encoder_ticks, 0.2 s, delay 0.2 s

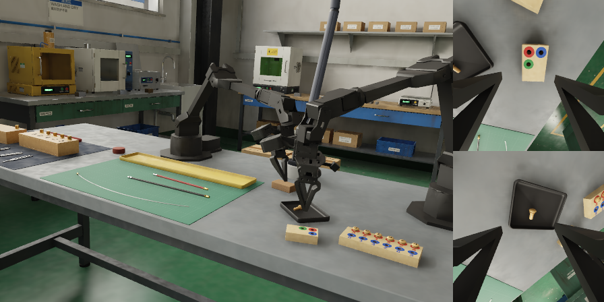R joints 70 42 55 -6 62 95, 290 102 907, 22 31 -93, 36 86 37, 66. L joints 34 24 83 1 72 -36, 446 205 907, 1 -3 -100, 94 35 0, 66. Camera 1227 511 1201, -81 -54 -23, -57 82 6
2843,2523,2676,1977,2749,3134,66,2434,2320,2993,2063,2863,1638,66

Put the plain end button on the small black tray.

done
